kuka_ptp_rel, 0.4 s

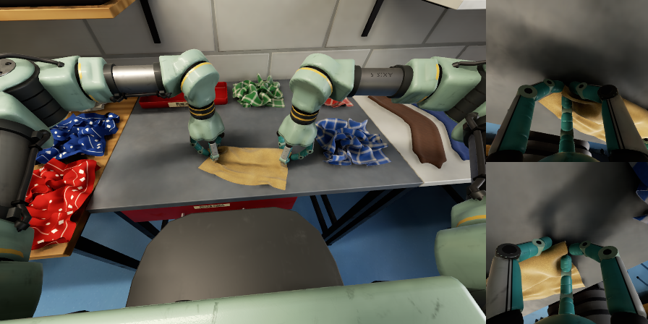R joints 99 41 -97 118 -117 103 24, 435 -172 792, 2 1 -100, -94 -34 -2, 24, tips 0 -35 145, 12 6 141, -11 5 140. L joints 98 22 -96 102 -116 103 8, 471 59 792, 1 0 -100, 77 -64 1, 10, tips 0 13 144, 12 -7 144, -11 -6 143. Torso joints 178. Base. Head -5 51. Camera 100 -7 1208, 62 -5 -78, -8 -100 0

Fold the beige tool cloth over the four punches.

R: PTP_REL {A1 -0.14, A2 -0.16, A3 -0.01, A4 -0.07, A5 -0.07, A6 -0.06, A7 0.12}
R: GRIP(47.8)
R: SET_thumb({thumb_x 0.0, thumb_y -7.4, thumb_z 0.9})
R: SET_index({index_x -13.4, index_y -7.2, index_z -4.3})
R: SET_middle({middle_x 12.8, middle_y -7.1, middle_z -3.9})
L: PTP_REL {A1 0.12, A2 -0.04, A3 0.03, A4 -0.12, A5 0.12, A6 0.09, A7 -0.13}
L: GRIP(26.6)
L: SET_thumb({thumb_x 0.0, thumb_y 6.0, thumb_z 1.8})
L: SET_index({index_x 3.5, index_y -2.1, index_z 1.6})
L: SET_middle({middle_x -3.6, middle_y -2.3, middle_z 0.8})
